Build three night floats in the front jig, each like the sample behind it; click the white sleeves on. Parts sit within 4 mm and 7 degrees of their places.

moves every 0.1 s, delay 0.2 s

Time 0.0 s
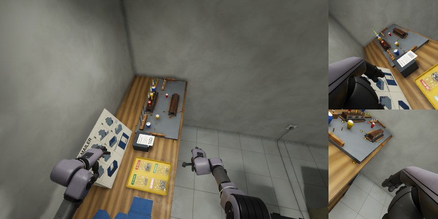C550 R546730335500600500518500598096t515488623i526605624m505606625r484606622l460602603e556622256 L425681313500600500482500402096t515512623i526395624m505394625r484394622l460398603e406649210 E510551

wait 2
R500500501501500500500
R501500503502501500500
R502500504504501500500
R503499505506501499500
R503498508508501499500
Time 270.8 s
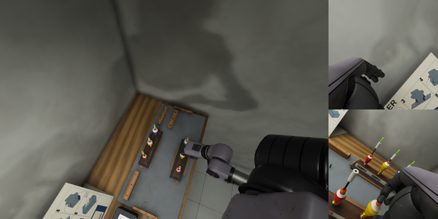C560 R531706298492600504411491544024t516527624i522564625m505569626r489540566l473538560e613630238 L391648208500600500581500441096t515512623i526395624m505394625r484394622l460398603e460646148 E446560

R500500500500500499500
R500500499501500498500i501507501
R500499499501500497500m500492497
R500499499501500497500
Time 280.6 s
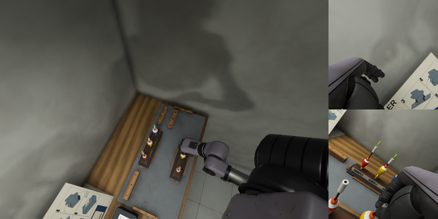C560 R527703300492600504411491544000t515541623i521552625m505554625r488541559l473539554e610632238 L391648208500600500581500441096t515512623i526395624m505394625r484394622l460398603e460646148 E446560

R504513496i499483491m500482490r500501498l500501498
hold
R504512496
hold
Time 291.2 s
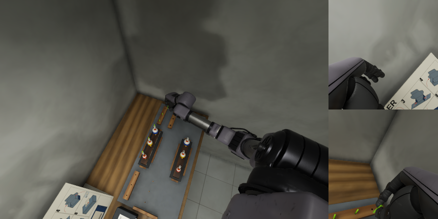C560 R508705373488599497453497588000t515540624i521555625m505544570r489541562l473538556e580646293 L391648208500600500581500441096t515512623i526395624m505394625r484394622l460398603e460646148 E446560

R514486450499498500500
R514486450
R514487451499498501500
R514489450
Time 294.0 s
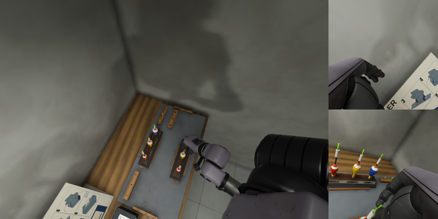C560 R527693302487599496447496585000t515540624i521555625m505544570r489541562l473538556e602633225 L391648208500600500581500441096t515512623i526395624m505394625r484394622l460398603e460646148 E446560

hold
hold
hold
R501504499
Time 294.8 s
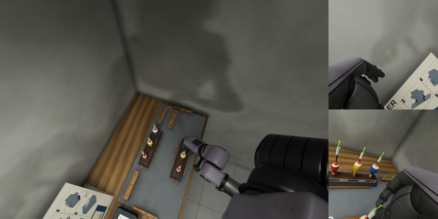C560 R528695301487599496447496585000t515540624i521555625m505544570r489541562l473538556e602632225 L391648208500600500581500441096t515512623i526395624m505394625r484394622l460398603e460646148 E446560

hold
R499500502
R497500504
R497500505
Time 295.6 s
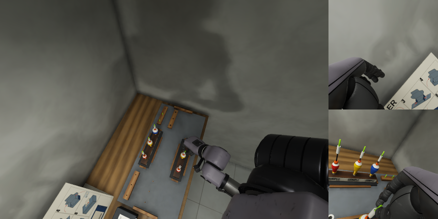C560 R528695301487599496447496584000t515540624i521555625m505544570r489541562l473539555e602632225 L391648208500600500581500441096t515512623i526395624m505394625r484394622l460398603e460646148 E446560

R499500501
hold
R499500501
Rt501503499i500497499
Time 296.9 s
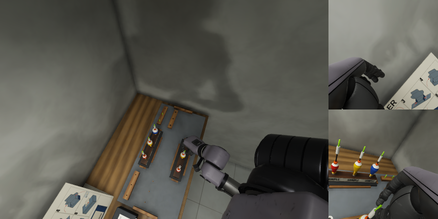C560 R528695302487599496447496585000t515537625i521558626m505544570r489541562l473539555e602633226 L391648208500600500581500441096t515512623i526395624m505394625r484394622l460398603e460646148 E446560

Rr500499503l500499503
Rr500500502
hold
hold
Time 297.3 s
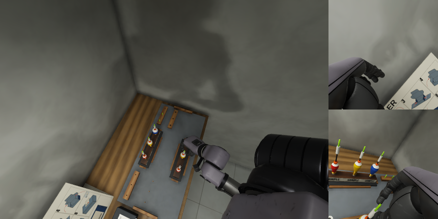C560 R528695302487599496447496585004t515533624i522561626m505544573r489540565l473538559e602633226 L391648208500600500581500441096t515512623i526395624m505394625r484394622l460398603e460646148 E446560

R500487500t500497500i500502500
R500476501
R497476508
R493483517500499500500
R488489531500498500500
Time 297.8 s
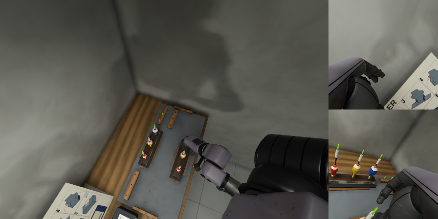C560 R528690302487599496447496585007t515531624i522562626m505544574r489540566l473537559e602632225 L391648208500600500581500441096t515512623i526395624m505394625r484394622l460398603e460646148 E446560

R484493542500497500500
R482496549500497499500
R482499548500497499500
R482500548500497500500
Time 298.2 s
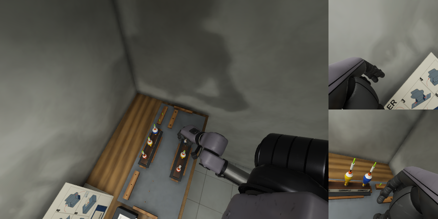C560 R523685314487599496444496583008t515530625i522563626m505544574r489540566l473537559e607637245 L391648208500600500581500441096t515512623i526395624m505394625r484394622l460398603e460646148 E446560

R482501548500497500500
R482503548501497500500
R481504549501497500500
R482506547500497500500
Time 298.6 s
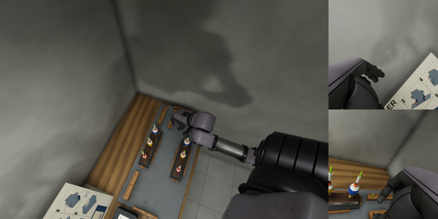C560 R514685337488599495440497580008t515530625i522563626m505544574r489540566l473537559e604639280 L391648208500600500581500441096t515512623i526395624m505394625r484394622l460398603e460646148 E446560

R482508547500498500500
R483512546501498500500
R483517544501497500500
R484525541
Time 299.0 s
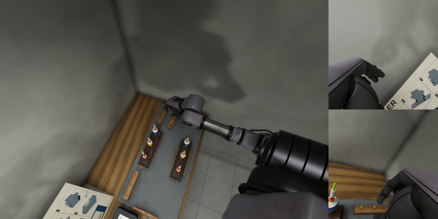C560 R507688358488599494437497578008t515530624i522563626m505544574r489540566l473537559e592641294 L391648208500600500581500441096t515512623i526395624m505394625r484394622l460398603e460646148 E446560

R486533535500498500500
R490541525
R493546517501499500500
R496552509501499500500
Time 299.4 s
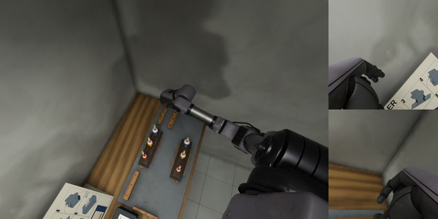C560 R501698373489599493435498576008t515530624i522563626m505544574r489540566l473537559e579644299 L391648208500600500581500441096t515512623i526395624m505394625r484394622l460398603e460646148 E446560

R498550503501499499500
R500542500501499499500
R499531498
R500517498
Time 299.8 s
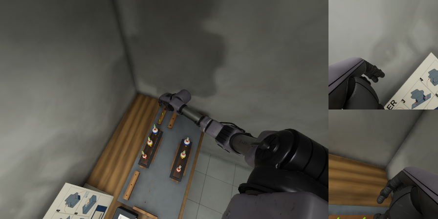C560 R499718379489599493433498574008t515530624i522563626m505544574r489540566l473537559e564646301 L391648208500600500581500441096t515512623i526395624m505394625r484394622l460398603e460646148 E446560

R500507498
hold
hold
hold
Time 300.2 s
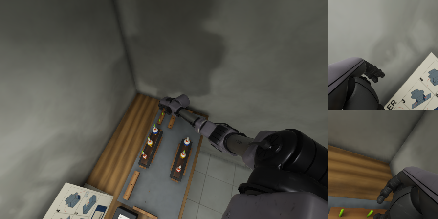C560 R499726379489599494433497574008t515530624i522563626m505544574r489540566l473537559e559646301 L391648208500600500581500441096t515512623i526395624m505394625r484394622l460398603e460646148 E446560

hold
R497505498
R495510496
R496515496
R499517499
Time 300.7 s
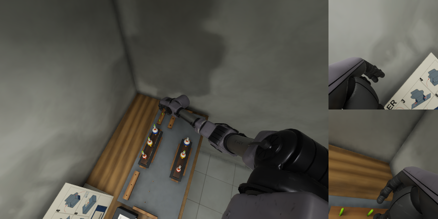C560 R499727378489599494433498574008t515530624i522563626m505544574r489540566l473537559e558646301 L391648208500600500581500441096t515512623i526395624m505394625r484394622l460398603e460646148 E446560

R500511500
hold
hold
R501500500t501503500i500498500
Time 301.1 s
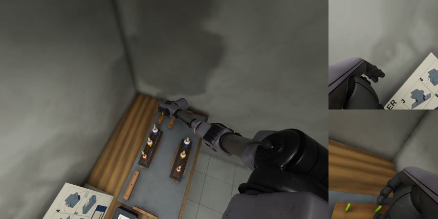C560 R497733377489599493433497574008t515530624i522563626m505544574r489540566l473537559e553646301 L391648208500600500581500441096t515512623i526395624m505394625r484394622l460398603e460646148 E446560

Rt500506500i499495500
hold
Rt500505500i500495500
Rt500505500i499494500
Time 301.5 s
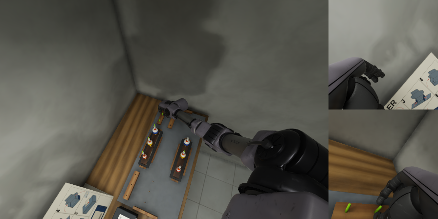C560 R498733377489599494433497574004t515533625i522560626m505544574r489540566l473537559e553646301 L391648208500600500581500441096t515512623i526395624m505394625r484394622l460398603e460646148 E446560

Rt500505500
Rt500505500i499494500
Rt500501499
Rt501503499i500495498m500499499r500500499l500500499
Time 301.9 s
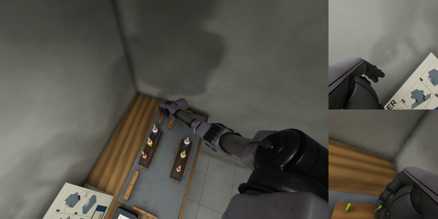C560 R498733377489599494433497574000t515539625i521555626m505544574r489540566l473537559e553646301 L391648208500600500581500441096t515512623i526395624m505394625r484394622l460398603e460646148 E446560

R500501500t501504498i500495497m500499498r500500497l500500498
Rt501508498i499495498m500500497
Rm500500497r500500497l500501498
hold
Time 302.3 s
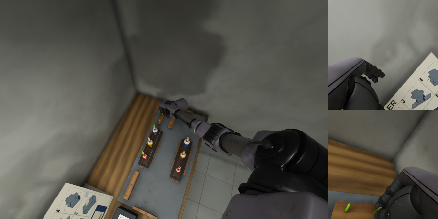C560 R498733378489599494433497574000t514537625i521551626m505543572r489540564l473537558e553646301 L391648208500600500581500441096t515512623i526395624m505394625r484394622l460398603e460646148 E446560

hold
hold
hold
hold
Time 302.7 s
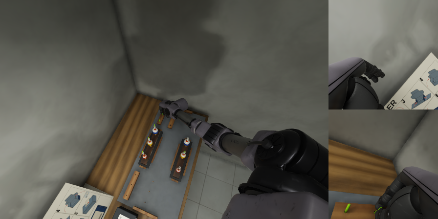C560 R498733378489599494433497574000t513537625i521550626m505543570r489540562l473538556e553646301 L391648208500600500581500441096t515512623i526395624m505394625r484394622l460398603e460646148 E446560

hold
hold
R500489500
R501476499
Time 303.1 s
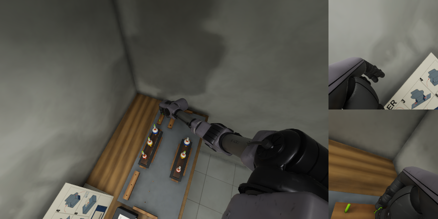C560 R498733378489599494433497574000t513537625i521550626m505543570r489540562l473538556e553646301 L391648208500600500581500441096t515512623i526395624m505394625r484394622l460398603e460646148 E446560

R503466497
R505461494t504508498m500500499r500501499l500500499
R510460485499501499500
R516461476
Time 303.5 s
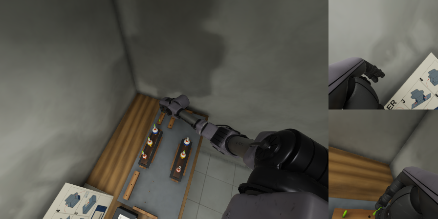C560 R498722377489599494433497574000t513538625i521550626m505543570r489540562l473538556e561647299 L391648208500600500581500441096t515512623i526395624m505394625r484394622l460398603e460646148 E446560

R521466467499501499500
R524472463499502499500
R526476461499502498500
R527480460
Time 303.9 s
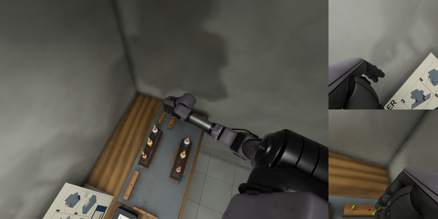C560 R506706365491599494434499576000t514537625i521551626m505543569r489541561l473538556e579646293 L391648208500600500581500441096t515512623i526395624m505394625r484394622l460398603e460646148 E446560

R528481459499501499500
R529483459498502498500
R528485459498502498500
R528486458499501498500
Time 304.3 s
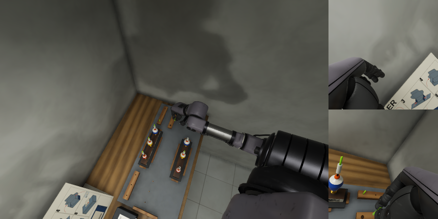C560 R518697348493600494437501577000t514537625i521551626m505543569r489541561l473538556e600640285 L391648208500600500581500441096t515512623i526395624m505394625r484394622l460398603e460646148 E446560

R528488458499501498500
R526490462498502498500
R520494470
R512497481
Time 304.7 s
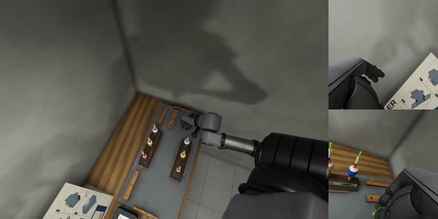C560 R529691330496600493439503579000t514537625i521551626m505543569r489541561l473538556e616630277 L391648208500600500581500441096t515512623i526395624m505394625r484394622l460398603e460646148 E446560

R507498489
R505499494
R504500495
hold
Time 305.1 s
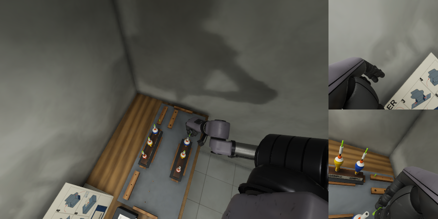C560 R535690323497600492439505579000t514537625i521551626m505543569r489541561l473538556e623624272 L391648208500600500581500441096t515512623i526395624m505394625r484394622l460398603e460646148 E446560

R501500498
hold
hold
hold
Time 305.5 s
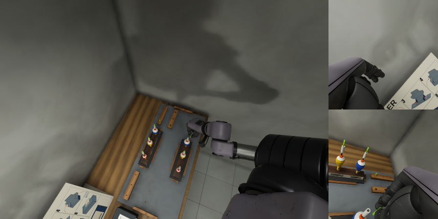C560 R535690321497600491439505579000t514537625i521551626m505543569r489541561l473538556e624622271 L391648208500600500581500441096t515512623i526395624m505394625r484394622l460398603e460646148 E446560

R496501500500501499500
R492502499
R491503498500500500500
R495503499
R498503500
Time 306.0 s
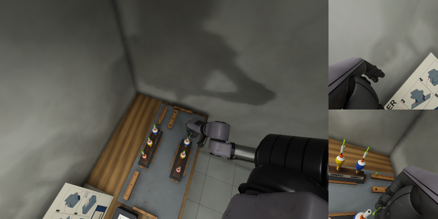C560 R533690321497600491440505580000t514537625i521551626m505543569r489541561l473538556e620627267 L391648208500600500581500441096t515512623i526395624m505394625r484394622l460398603e460646148 E446560

R499504500
R500504500t502509498
R501503500
R501502500
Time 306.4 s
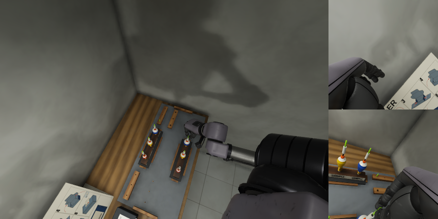C560 R532692321497600491440505580000t514537625i521551626m505543569r489541561l473538556e619629265 L391648208500600500581500441096t515512623i526395624m505394625r484394622l460398603e460646148 E446560

hold
hold
hold
R501504500
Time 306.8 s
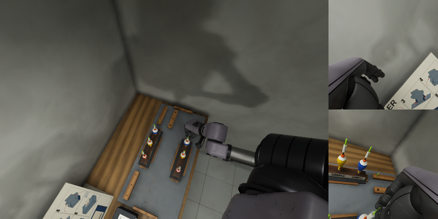C560 R533693321497600491440505580000t514537625i521551626m505543569r489541561l473538556e618629265 L391648208500600500581500441096t515512623i526395624m505394625r484394622l460398603e460646148 E446560

R502507500
R506506501
R509503501
R507502501
R501501500
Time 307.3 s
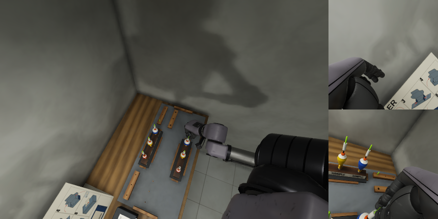C560 R534695321497600491440505580000t514537625i521551626m505543569r489541561l473538556e619629265 L391648208500600500581500441096t515512623i526395624m505394625r484394622l460398603e460646148 E446560

R497500499
R496500498
R495500498
R496500499
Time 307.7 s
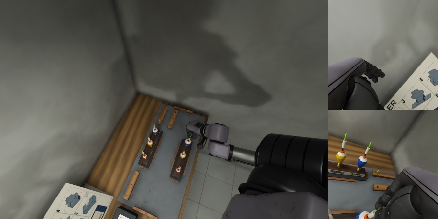C560 R535695321497600491440505580000t514537625i521551626m505543569r489541561l473538556e619628264 L391648208500600500581500441096t515512623i526395624m505394625r484394622l460398603e460646148 E446560

R498500499
hold
hold
hold
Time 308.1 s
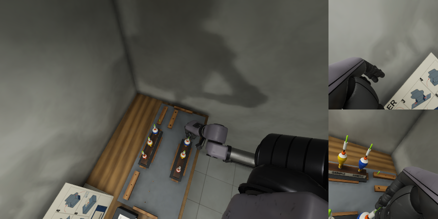C560 R533695321497600491440505580000t514537625i521551626m505543569r489541561l473538556e618630263 L391648208500600500581500441096t515512623i526395624m505394625r484394622l460398603e460646148 E446560

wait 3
Rt502506498i500498499
Rt501502500i500499500
Rt500499500i500501500
hold
Ri500501501
Rt501500500i500503501
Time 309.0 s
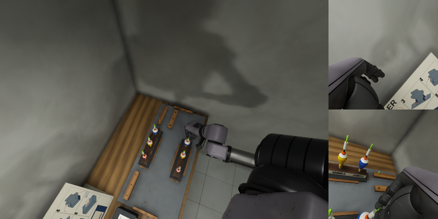C560 R533695320497600491440505580000t514536626i521551626m505543569r489541561l473538556e618630263 L391648208500600500581500441096t515512623i526395624m505394625r484394622l460398603e460646148 E446560

Rt501498499i501505501
Rt501495499i501509500m500500502r500500502l500500501
Rt501494499i501509499m500500503r500499503l500499502
Rt501497499i501507499m500500504r500499504l500499503
